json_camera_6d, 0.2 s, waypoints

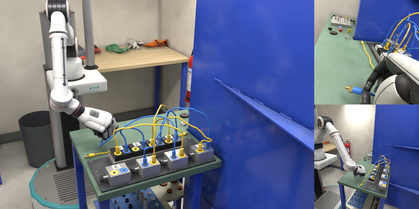R -238 143 1483, 9 71 70, 99 -1 -12, 0, tips 25 54 155, 27 74 157, 9 61 103, -14 57 92, -30 56 83. Base. Camera 787, 2 -91 -41
{"arm": {"position": [-0.238, 0.143, 1.483], "rotation": [0.073, -0.706, 0.705, 0.993, -0.014, -0.117], "gripper": 0.000, "thumb": [0.025, 0.054, 0.155], "index": [0.027, 0.074, 0.157], "middle": [0.009, 0.061, 0.103], "ring": [-0.014, 0.057, 0.092], "little": [-0.030, 0.056, 0.083]}, "base": [0.000, 0.000, 0.000]}

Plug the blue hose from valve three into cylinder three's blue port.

{"arm": {"position": [-0.231, 0.100, 1.448], "rotation": [-0.004, -0.611, 0.791, 0.989, -0.117, -0.086], "gripper": 0.000, "thumb": [0.028, 0.077, 0.141], "index": [0.031, 0.051, 0.142], "middle": [0.009, 0.061, 0.099], "ring": [-0.014, 0.057, 0.088], "little": [-0.029, 0.057, 0.079]}, "base": [0.000, 0.000, 0.000]}
